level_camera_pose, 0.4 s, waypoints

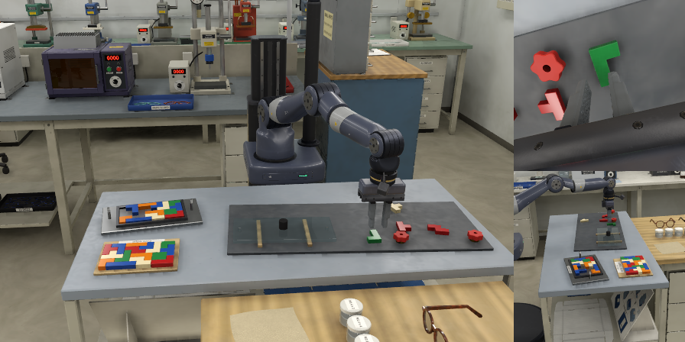R 321 664 1253, -1 100 1, -100 -1 -8, 24. Base. Camera 716, 0 38 92, 100 0 0
R580666563499600501400499492024 B500500500

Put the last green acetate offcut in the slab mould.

R578672563499600501400499492024
